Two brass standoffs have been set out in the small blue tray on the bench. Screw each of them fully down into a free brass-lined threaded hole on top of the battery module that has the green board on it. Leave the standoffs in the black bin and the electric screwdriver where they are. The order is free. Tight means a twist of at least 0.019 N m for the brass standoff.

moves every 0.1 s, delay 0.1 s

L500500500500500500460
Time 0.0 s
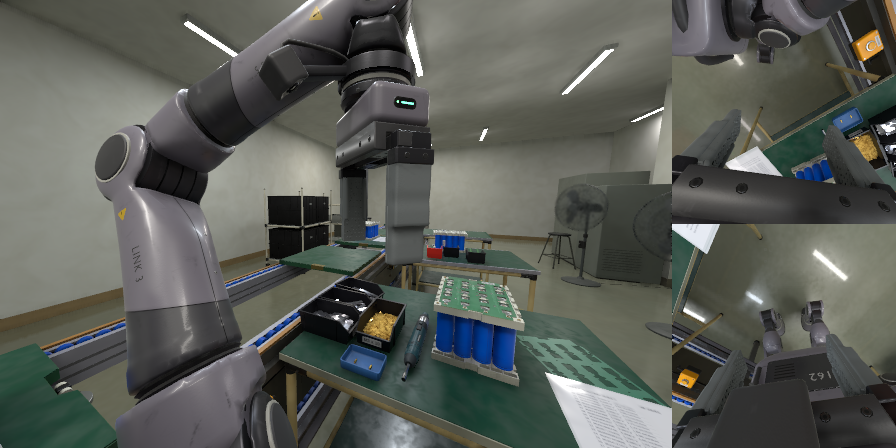C506 R567516254500600500529500404094e540485192 L509512306500600500470500595094e448492318

L500502503500499500460
L501506507500498500460e501505509
L502513514500496500460e503510520
L504520521500493501460e505516530
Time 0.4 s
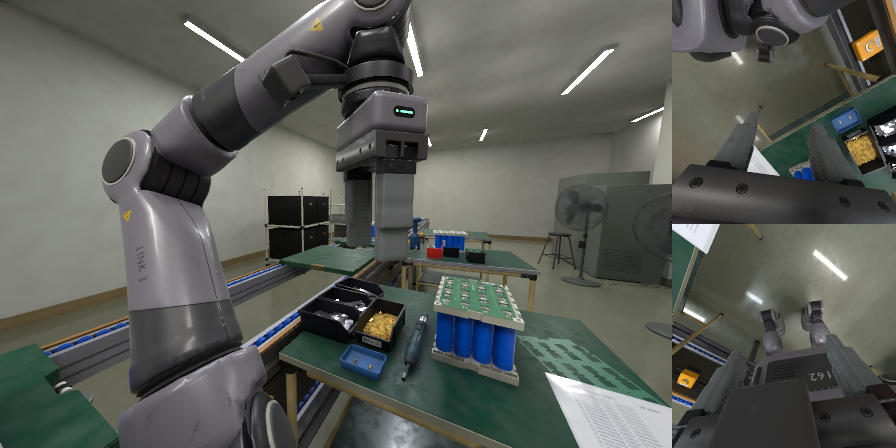C506 R567516254500600500529500404094e540485192 L510513308500600500467500595049e448493320

L505526529500491500467e503520532
L506531534500489500500e498521525
L506533537500488500500e495519518
L506534538500488500500e496519516
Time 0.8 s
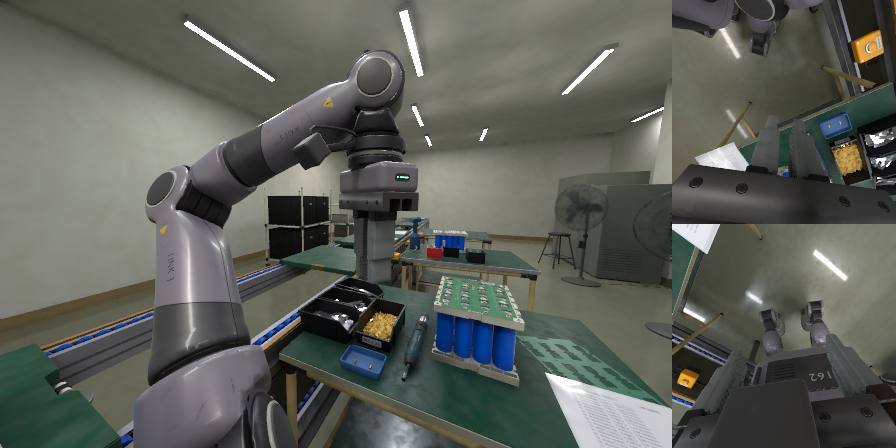C506 R567516254500600500529500404094e540484192 L512526321499600500454500589016e449501332

L506535539500488501500e497518515
L506535539500488501500e496511508
L506534539500488500500e497509507
L506534538500488500500e500512510
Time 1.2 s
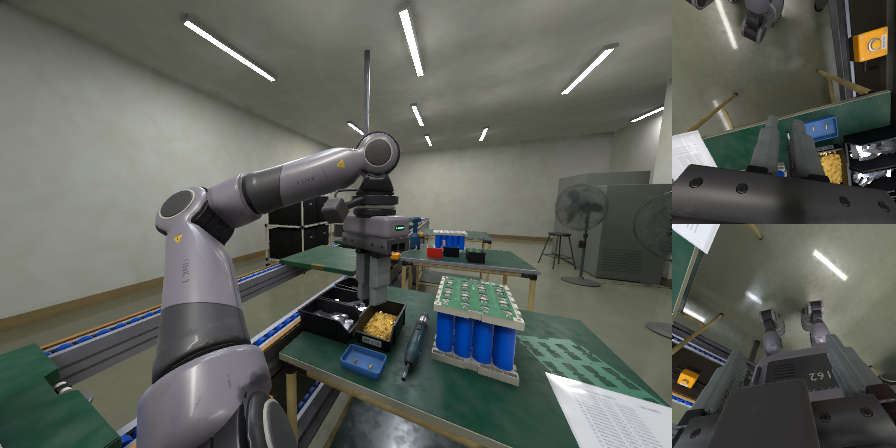C506 R567516254500600500530500404094e540485192 L515541337499600499439500579016e447508337

L506535539500488500500
L506535539501488500500
L506534538501488500500
L506534538500488500500
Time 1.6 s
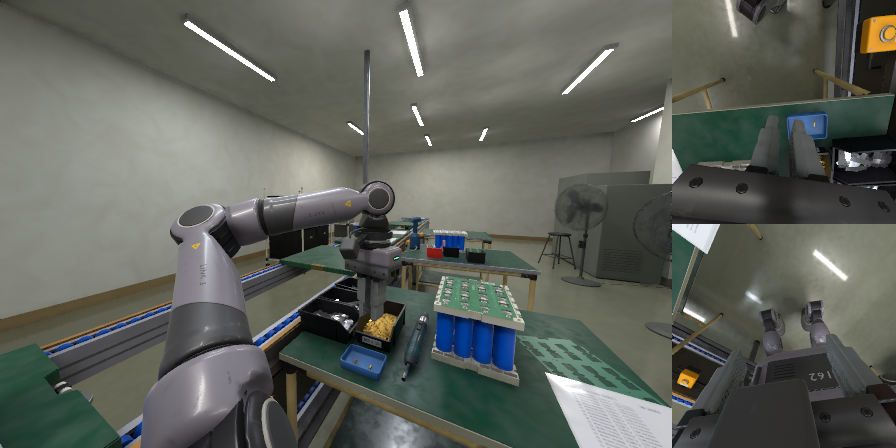C506 R567516254500600500529500404094e540485192 L517556354499600498426500567016e448514343

L506535538500488500500e509509510
L506537536501488500500
L505535531501490500500
L504531526500492500500e508518512
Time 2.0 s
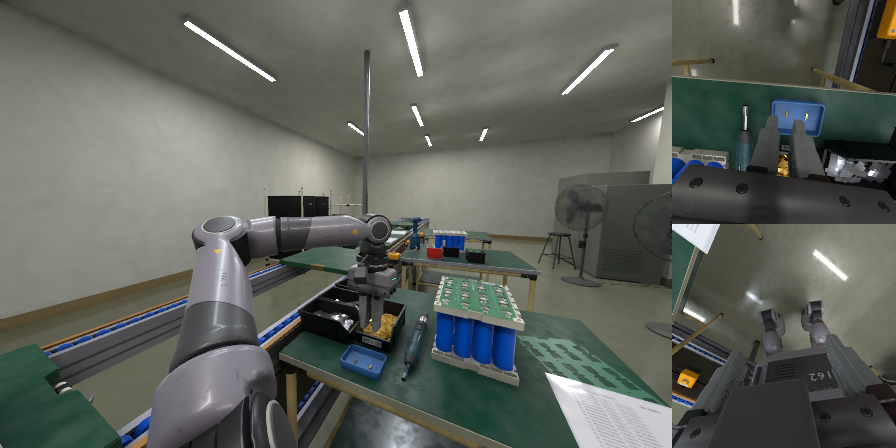C506 R567516254500600500529500404094e540485192 L520569368499600498416500555016e452519348

L503524519500494500500e506516510
L502517512501496500500
L501509506501498500500
L500503502
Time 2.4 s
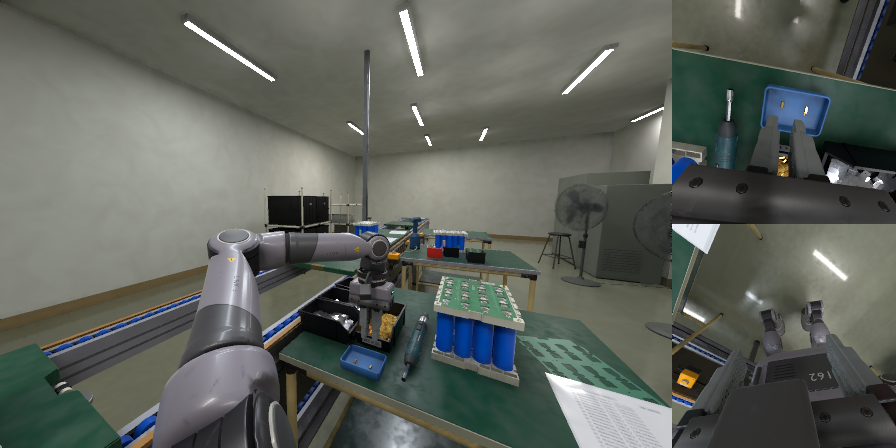C506 R567516254500600500529500404094e540485192 L521581376499600498411500547016e455525352

hold
hold
L500500500
L500505498
L499511496
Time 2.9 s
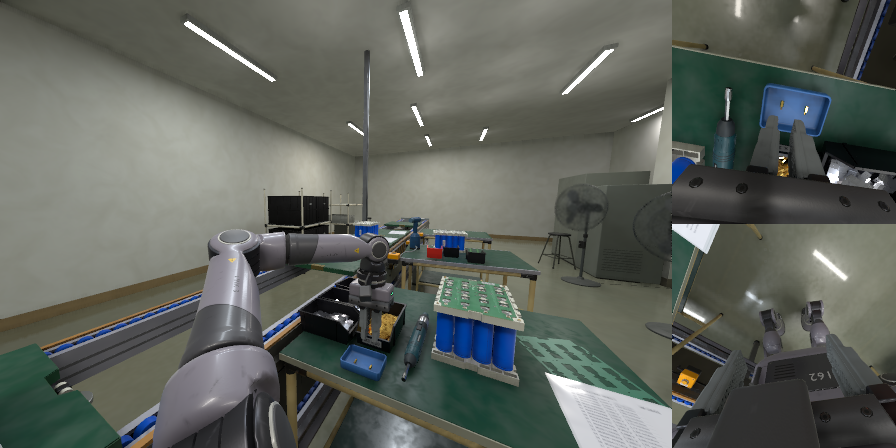C506 R567516254500600500529500404094e540485192 L521582377499600498411500546016e455526352

L498519494
L498526492
L499529493
L499528496
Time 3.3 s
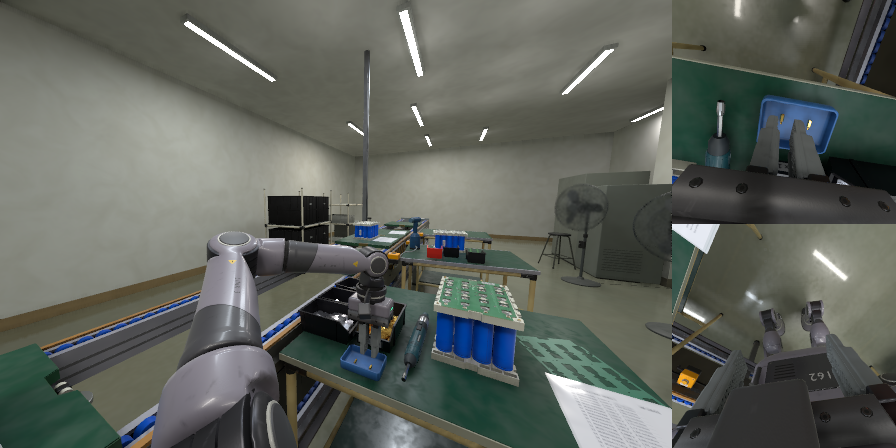C506 R567516254500600500529500404094e540485192 L520591374499600498411500546016e454526352

L499523498
L500516499
L500509500
L500505501
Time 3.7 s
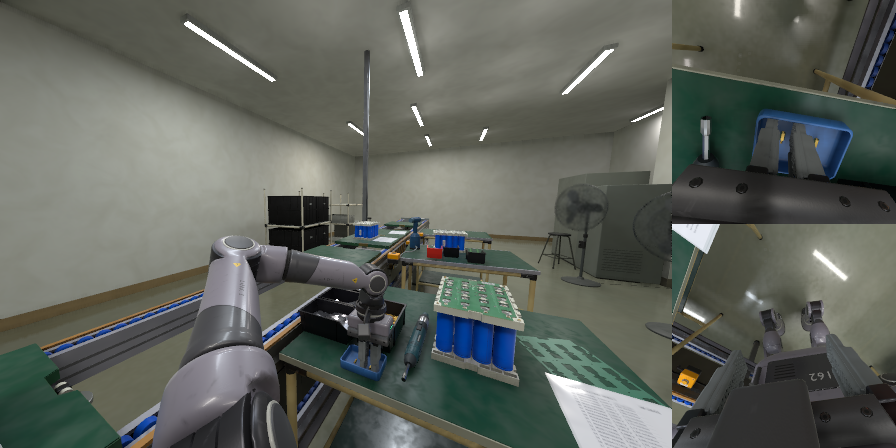C506 R567516254500600500529500404094e540485192 L520599373499600498411500546016e454529353

L500502500
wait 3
L500500500
hold
hold
L500500500500500500484
hold
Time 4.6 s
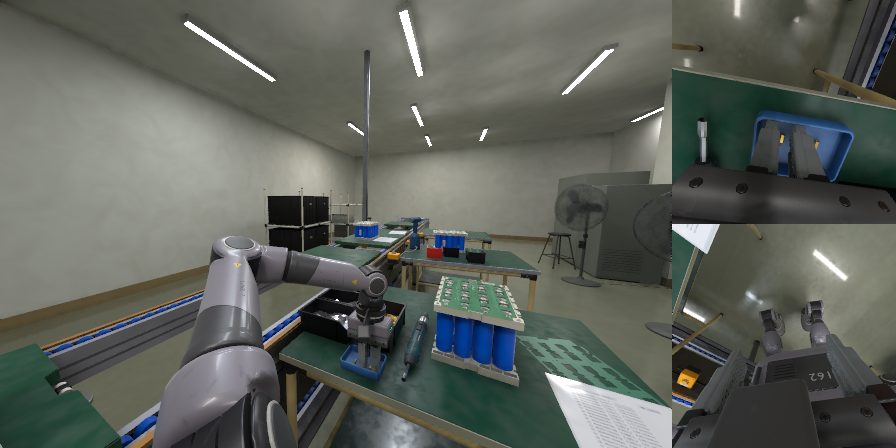C506 R567516254500600500529500404094e540485192 L520600373499600498411500546016e454529353

hold
hold
hold
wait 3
L500496500
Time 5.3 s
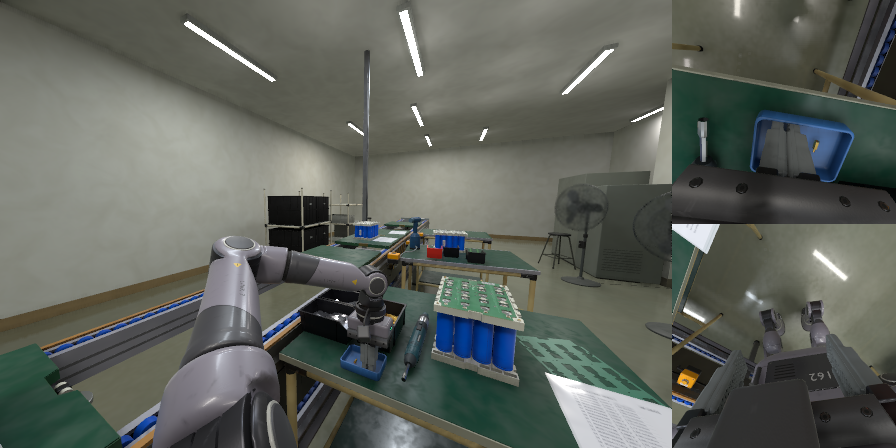C506 R567516254500600500529500404094e540485192 L520600373499600498411500546005e454529353

L500490500
L501480500500498500500
L502472500499495500500
L504463500498489500500
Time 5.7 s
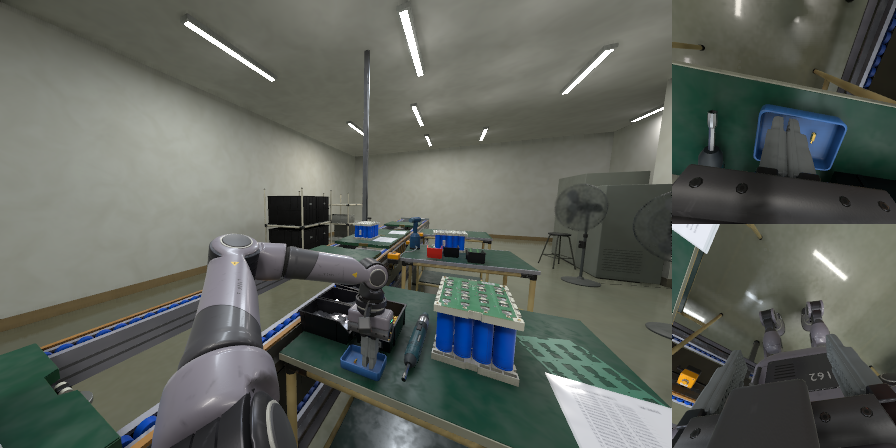C506 R567516254500600500529500404094e540485192 L520594373499600498410500544005e454528352

L506458500497483501500
L508457500495475501500
L511459499494468500500e511486498
L513460499494465500500e513479495
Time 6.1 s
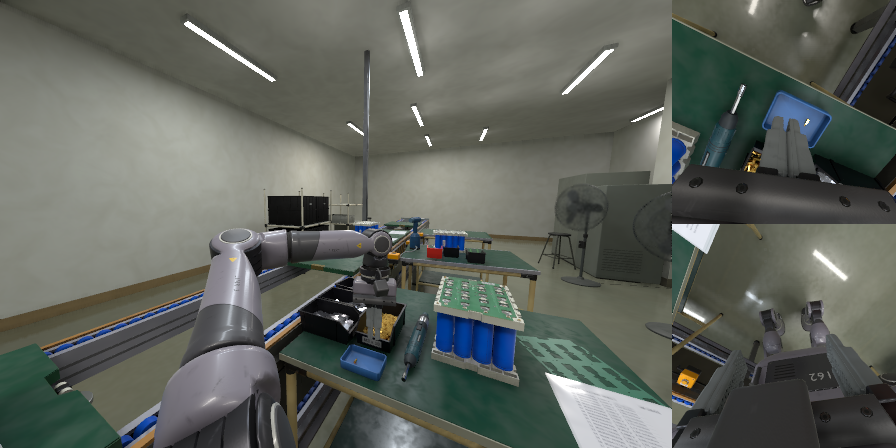C506 R567516254500600500529500404094e540485192 L523578373499600493402501522005e456525352

L514462499494464500500e513477493
L516466500493464498500e512480493
L518471501493465497500
L520477501493466495500
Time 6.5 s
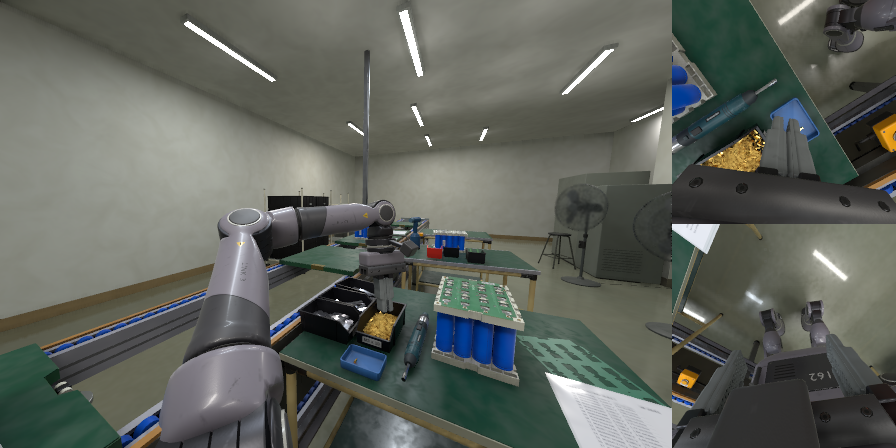C506 R567516254500600500529500404094e540485192 L528562373506599485405501469005e461516350

L522482501493466494500
L523485502492467493500
L523487502493469492500
L522489502494471490500
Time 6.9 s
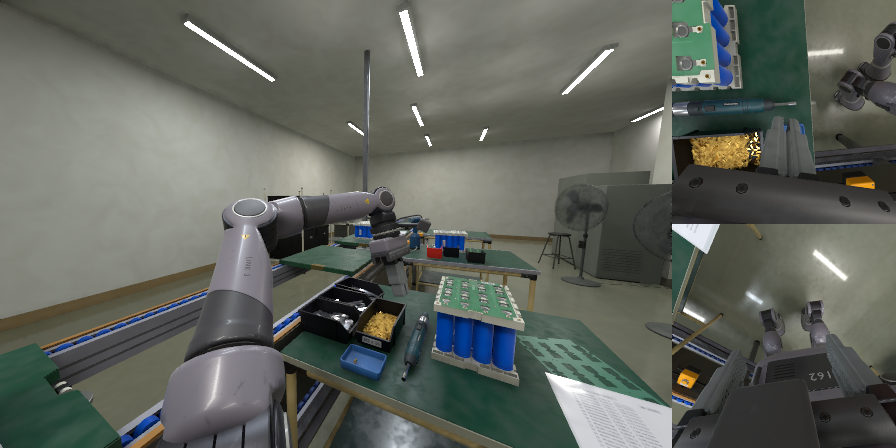C506 R567516254500600500529500404094e540485192 L539552373525595481437501423005e464512348

L521490502495473488500
L520492503496475487500
L519494504497477486500e485500495
L518494504497477485500e484499493
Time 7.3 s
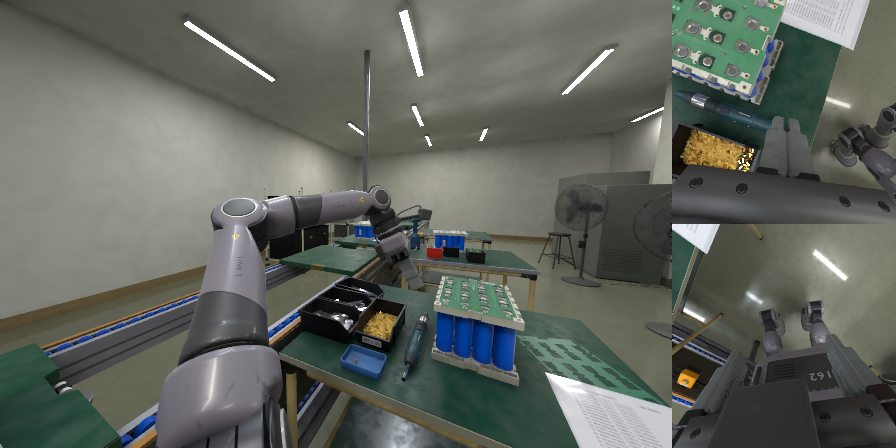C506 R567516254500600500529500404094e540485192 L548548374548587489472503404005e460511347

L518494504498478484500e484498492
L518494504498479484500
L517494504498480484500
L517495504500484483500
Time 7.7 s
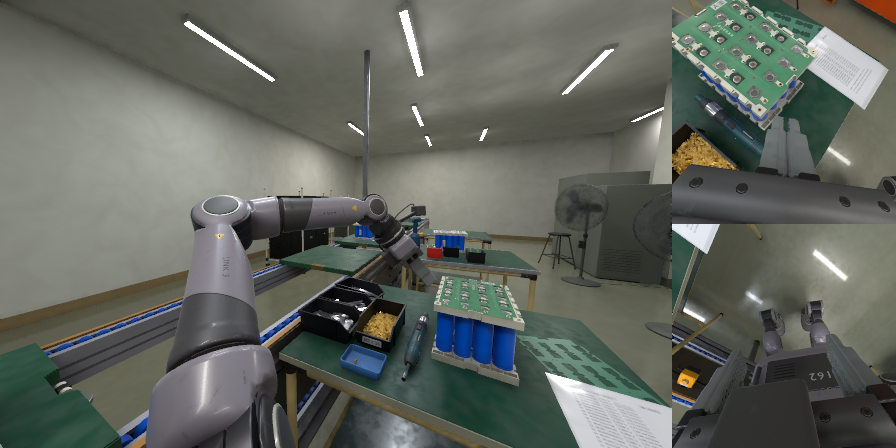C506 R567516254500600500529500404094e540485192 L556546376568573505505502400005e454510343

L517496504501488481500
L517497504503492480500
L518497503504495479500
L518497502505497478500
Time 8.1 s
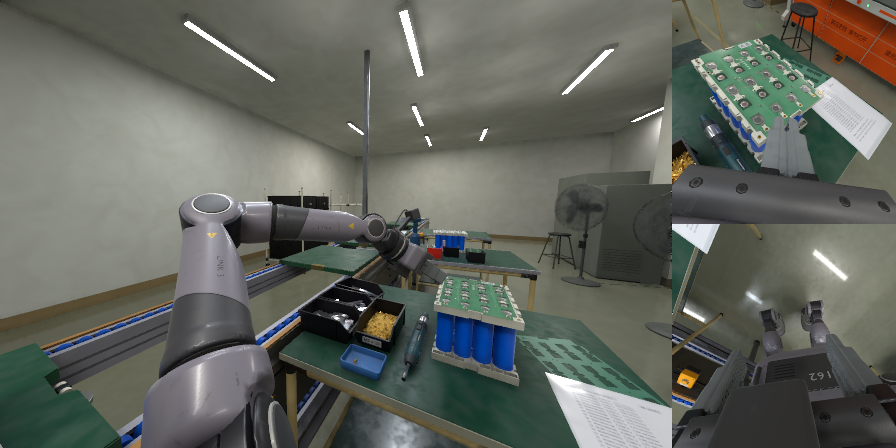C506 R567516254500600500529500404094e540485192 L563545378584551519522501402003e451510341

L518498503505498478500
L519500503505499479500
L520503502505499479500
L519507502505499481500
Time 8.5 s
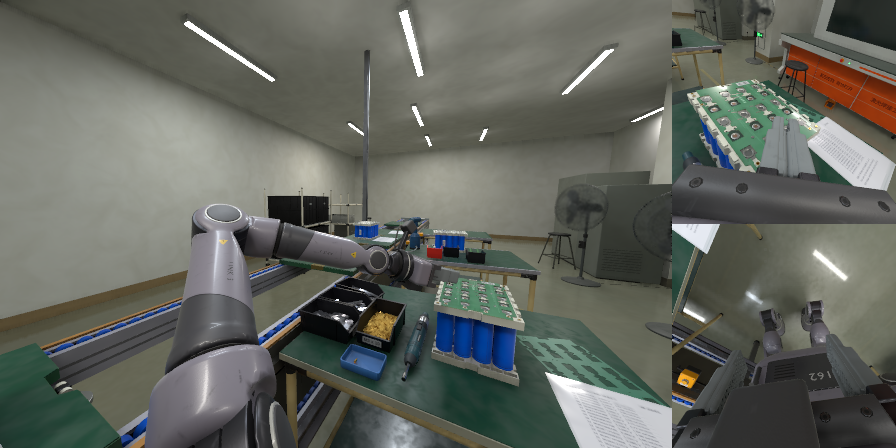C506 R567516254500600500529500404094e540485192 L572544379595521524524500403004e452514345

L517510502504499484500
L514509502503499488500
L510508501502499492500
L505504500
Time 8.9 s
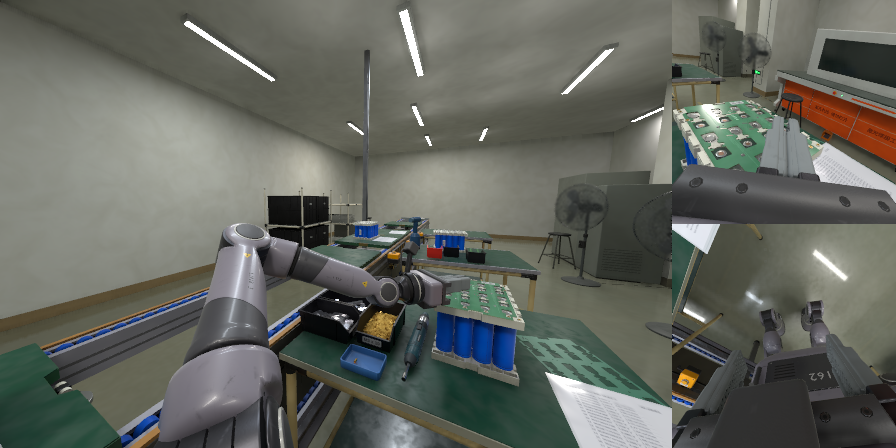C506 R567516254500600500529500404094e540485192 L579548380597499526526500403004e459523352

hold
hold
hold
L500506501
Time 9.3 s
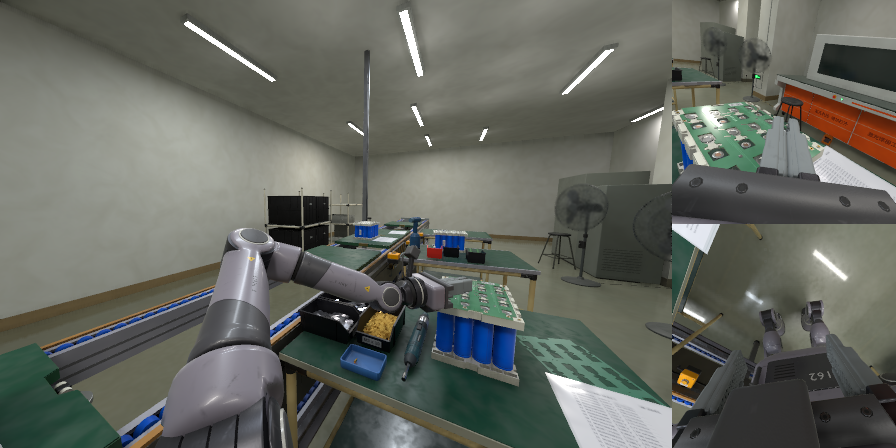C506 R567516254500600500529500404094e540485192 L579549380597497526526500403004e460525354

L499512501
L499517501
L499517500
L500514500
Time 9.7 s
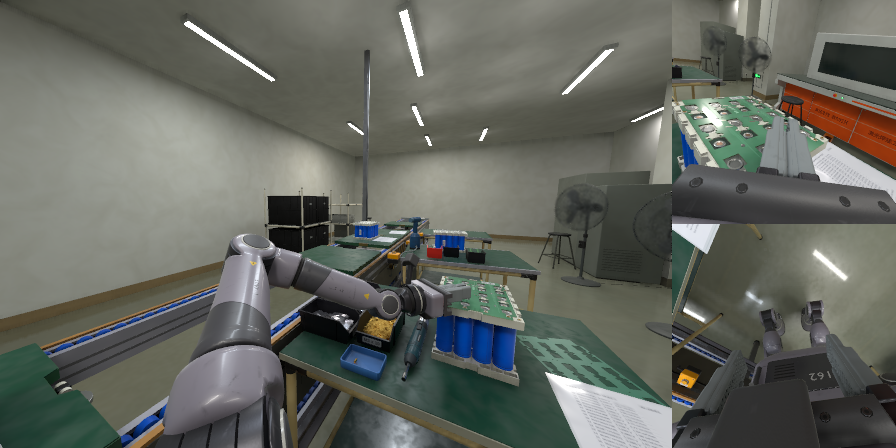C506 R567516254500600500529500404094e540485192 L579554380597498526526500403004e460528355

L500510500
hold
hold
hold
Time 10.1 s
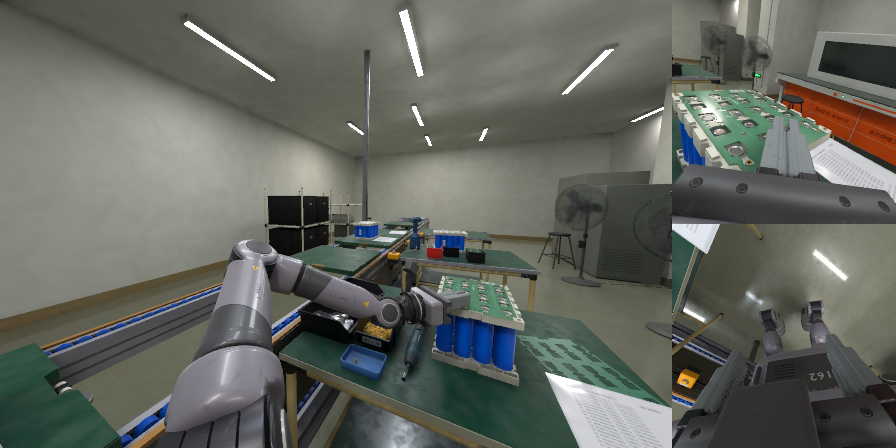C506 R567516254500600500529500404094e540485192 L579557380597498526526500403004e460531356

L500501500
hold
L500502500
L500503500
hold
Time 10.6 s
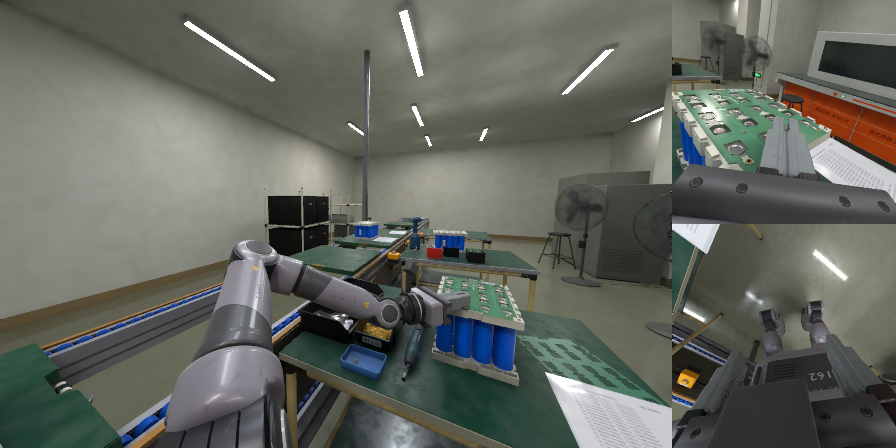C506 R567516254500600500529500404094e540485192 L579558380597498526526500403004e460531356

L500502500499500500500
hold
hold
L500500500
L500499500
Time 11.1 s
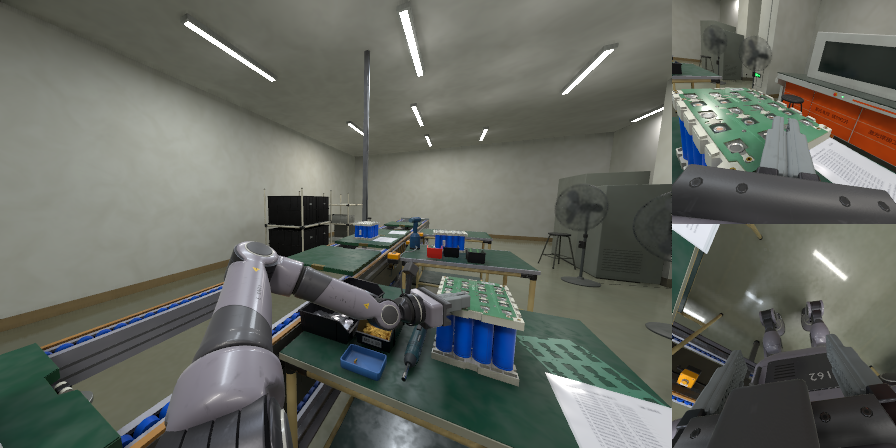C506 R567516254500600500529500404094e540485192 L579558380597497526526499403004e460532356

L500498500
hold
hold
hold
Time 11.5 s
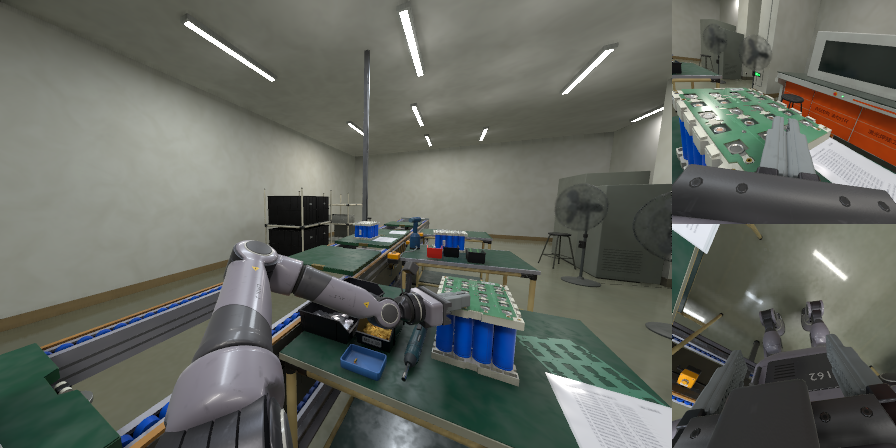C506 R567516254500600500529500404094e540485192 L579558380597498526526499403004e460531356

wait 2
L500501500
L500502500
hold
L500502500
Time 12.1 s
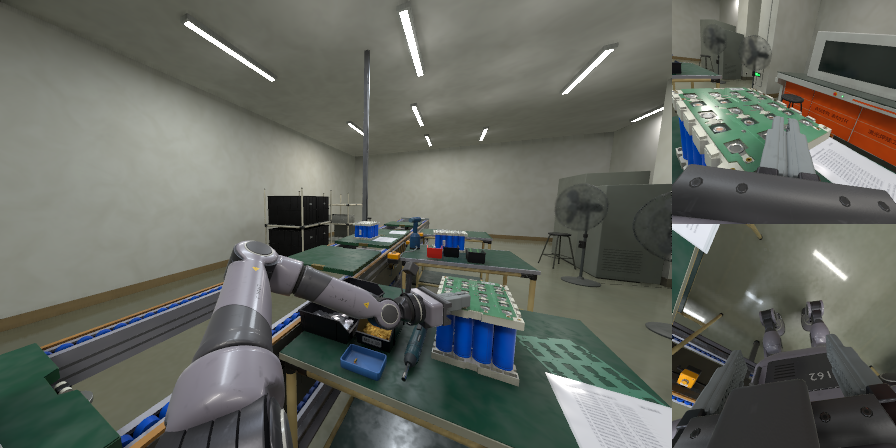C506 R567516254500600500529500404094e540485192 L579558380597498526526499403004e460532356

hold
hold
L501500500
L501499500
hold
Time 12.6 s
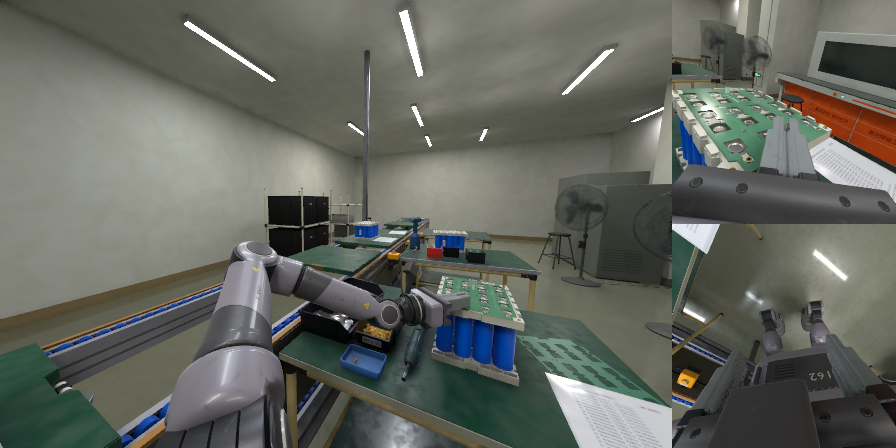C506 R567516254500600500529500404094e540485192 L579558380597497526526499403004e460532356

hold
L500499500
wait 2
L500499500
L501499501
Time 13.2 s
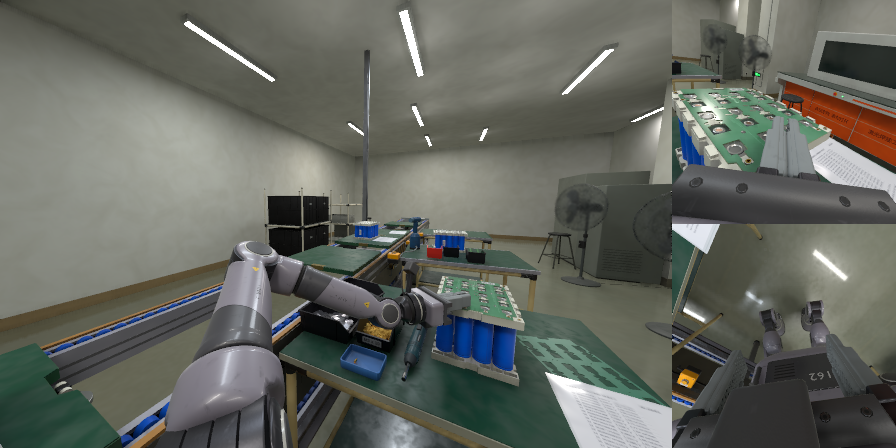C506 R567516254500600500529500404094e540485192 L579558380597498526526499403004e460532356

L501500501
L500502500
L500503500
hold
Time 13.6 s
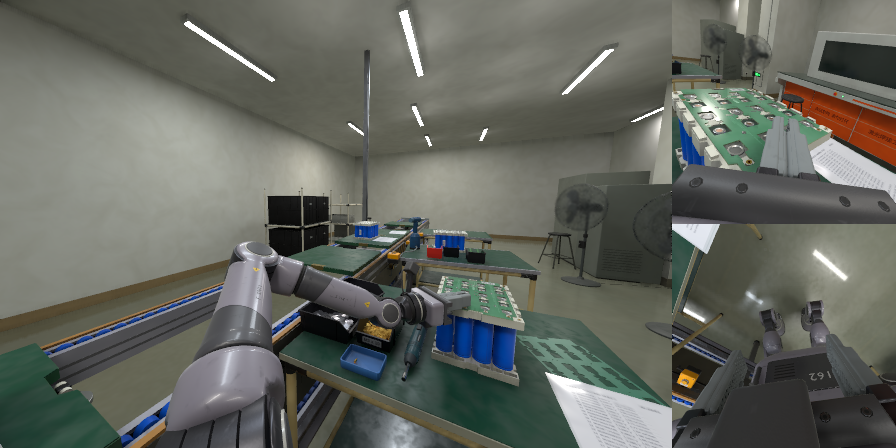C506 R567516254500600500529500404094e540485192 L580558380597498526526499403004e461532356

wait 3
L500500500
L500499500
L500498500
hold
hold
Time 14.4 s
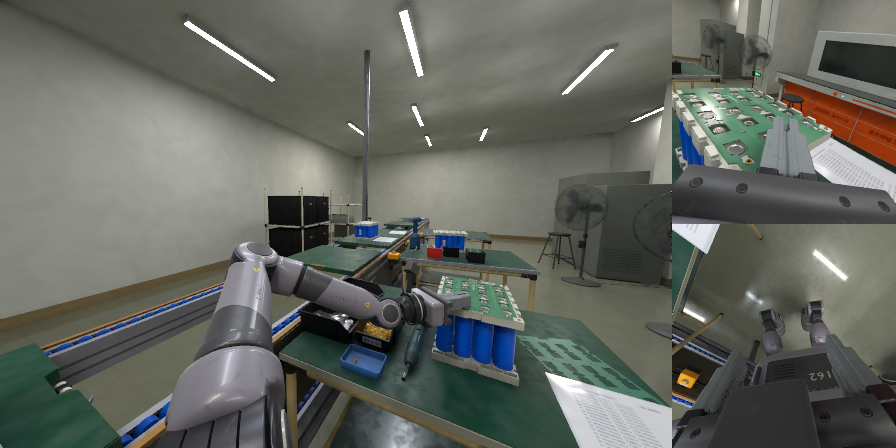C506 R567516254500600500529500404094e540485192 L580558380597498526526499403004e461532356

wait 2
L499500500
L498500499
L498500499
L499501500
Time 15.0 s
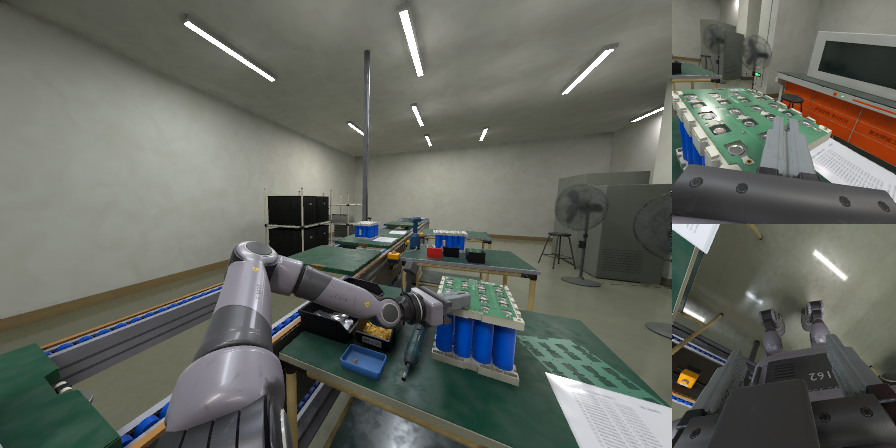C506 R567516254500600500529500404094e540485192 L579558380597498526526499403004e460532356

hold
L500502500
hold
hold
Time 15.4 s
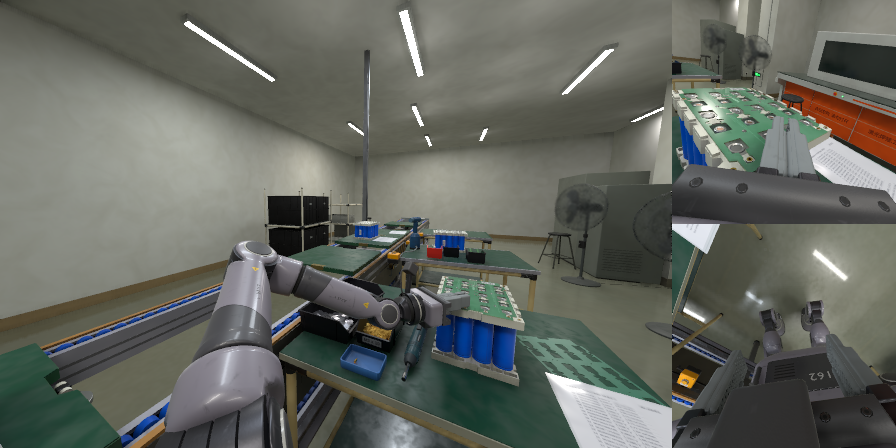C506 R567516254500600500529500404094e540485192 L579558380597498526526499403004e460532356

L500500500
L500498500
hold
hold
hold
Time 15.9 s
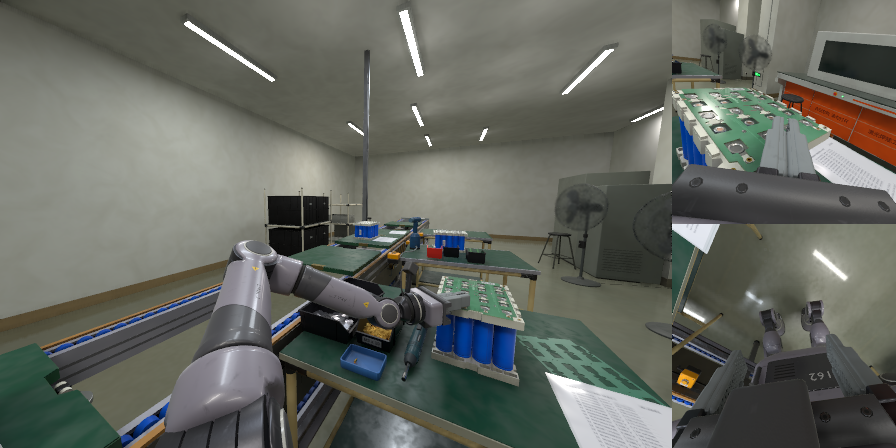C506 R567516254500600500529500404094e540485192 L579558380597498526526499403004e460531356

hold
L501499500
L501500499
L501501499
hold
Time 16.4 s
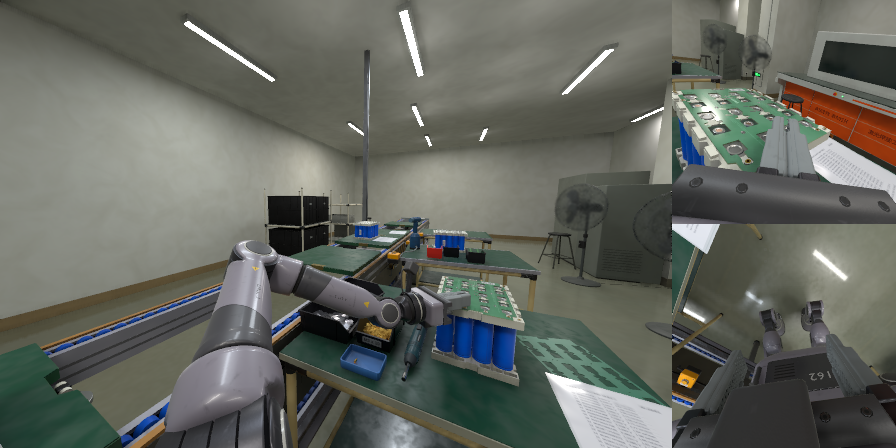C506 R567516254500600500529500404094e540485192 L579558380597498526526499403004e460532356

L500502500
L500503500
hold
hold
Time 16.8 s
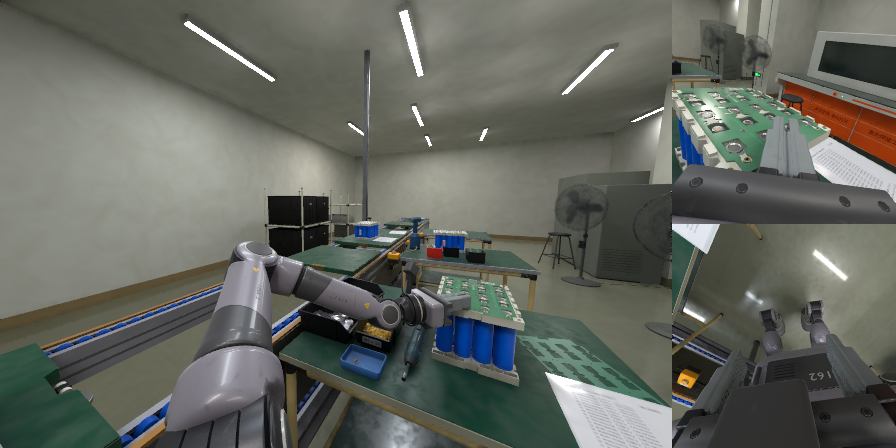C506 R567516254500600500529500404094e540485192 L579558379597498526526499403004e460532356

L500500500
L500498500
hold
hold
hold
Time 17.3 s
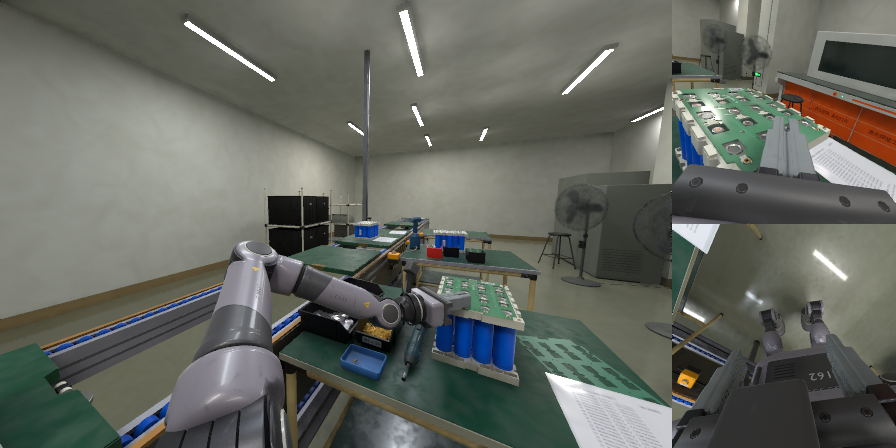C506 R567516254500600500529500404094e540485192 L579558379597498526526499403004e460532356

L500500501
L500499502
hold
L499500502
L499501501
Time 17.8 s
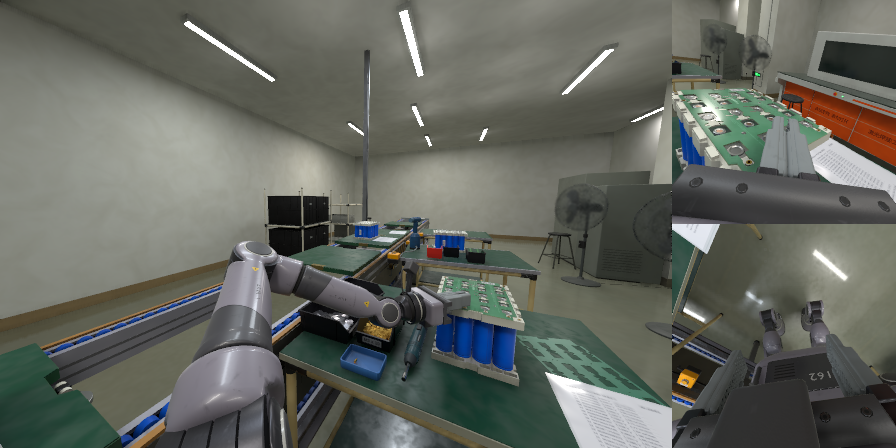C506 R567516254500600500529500404094e540485192 L579558380597498526526499403004e460532356

L500502500
L500502500
L500502500
hold
